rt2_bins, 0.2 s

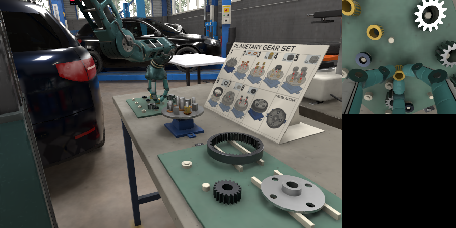R 439 260 25, 0 0 -100, 29 -96 0, 14, tips 0 -15 152, 13 8 152, -14 8 152. Base. Camera -18 -715 318, 45 83 -32, 87 -49 -5

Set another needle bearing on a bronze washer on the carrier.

0 126 119 142 128 128 119 254 128 128 128 128 128 128 128 128 128 128 128 128
